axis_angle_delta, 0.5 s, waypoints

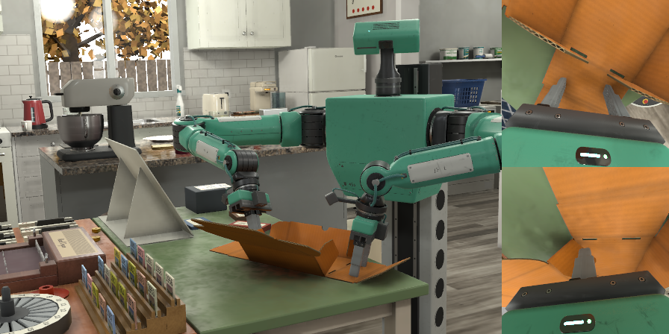R 562 -89 47, 26 44 -86, -96 7 -26, 0. L 527 179 16, 6 -20 -98, -95 -30 0, 68. Base. Camera 1717 888 457, -75 -64 -15, -65 76 -4

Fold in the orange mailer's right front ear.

right position: -6.9 -8.4 1.5; rotation: 0.24 0.94 0.26 15.4
left position: -0.1 -0.1 -1.7; rotation: 0.26 0.50 0.83 0.6; gripper: 6.8
base: 0.0 0.0 0.0
